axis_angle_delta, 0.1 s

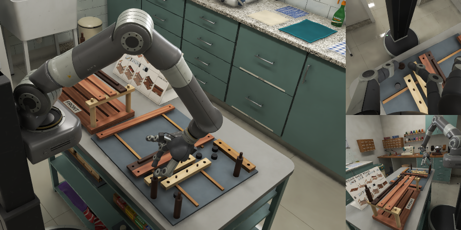R 344 -270 168, -44 36 -82, 54 84 9, 22, tips 0 -24 176, 30 125 157, 0 22 178, -30 125 157. Base. Camera -329 -988 1131, 57 57 -59, 74 -67 8

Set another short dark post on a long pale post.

position: 0.0 0.0 -0.8; rotation: 0.62 -0.34 0.71 0.7; thumb: 0.0 0.0 0.0; index: 0.0 0.0 0.0; middle: 0.0 0.0 0.0; ring: 0.0 0.0 0.0
base: 0.0 0.0 0.0
